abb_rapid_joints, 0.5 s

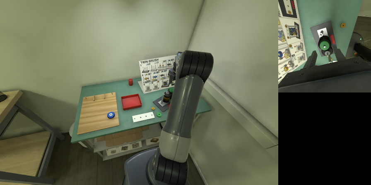R joints 32 44 63 0 74 39, 523 -287 1004, -1 0 -100, -94 -33 0, 56. Torso joints 516. Base. Head -16 46. Camera 19 130 1543, 67 -19 -72, -28 -96 0
MoveAbsJ [31.8,44.2,62.6,0.0,73.5,38.9], vmax, fine, tool0;
g_MoveTo 55.8;
Set_torso [516.5];
Set_base [0.0,0.0,0.0];
Set_head [-16.0,46.0];

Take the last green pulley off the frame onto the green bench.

MoveAbsJ [31.8,44.5,63.1,-0.1,72.5,38.9], vmax, fine, tool0;
Set_base [0.0,-0.1,0.0];
Set_head [-16.1,45.9];
